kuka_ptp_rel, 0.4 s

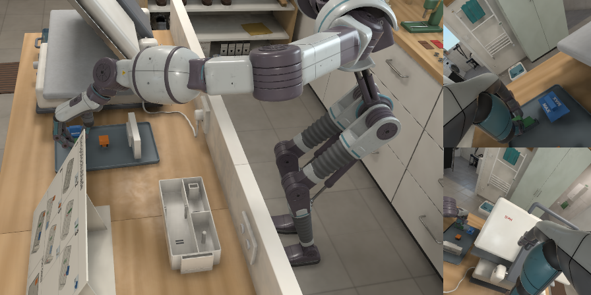R joints 140 27 -67 112 -98 109 -99, 601 29 476, 0 0 -100, 100 0 0, 119, tips 21 -14 152, 30 130 154, 6 130 155. L joints -45 129 58 86 68 -47 59, 894 380 73, 1 0 -100, -98 -19 -1, 6, tips 22 -44 153, 29 -71 155, 6 -71 154. Torso joints 415. Base. Camera 638 1474 956, -12 -77 -63, -99 8 9

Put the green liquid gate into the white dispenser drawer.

L: PTP_REL {A1 2.86, A2 -0.37, A3 0.30, A4 0.29, A5 3.29, A6 -2.01, A7 -2.54}
L: GRIP(0.0)
L: SET_index({index_x 0.4, index_y -0.9, index_z 0.9})
